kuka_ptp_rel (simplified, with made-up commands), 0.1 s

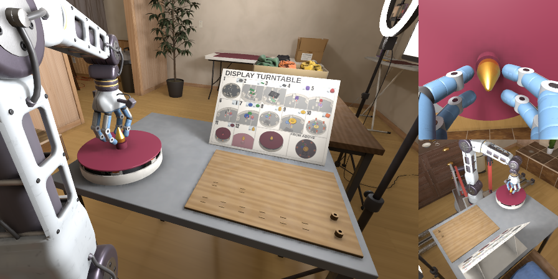R joints -41 -5 111 2 73 -152, 578 252 853, 0 3 -100, -98 -21 0, 34, tips 18 -24 146, 18 25 147, -18 25 147, -18 -25 147. Torso joints 62. Base. Camera 246 -306 1168, 75 47 -48, 55 -83 5

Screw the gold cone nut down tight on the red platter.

PTP_REL {A1 -0.04, A2 -0.08, A3 0.11, A4 0.03, A5 0.10, A6 -3.98}
GRIP(33.3)
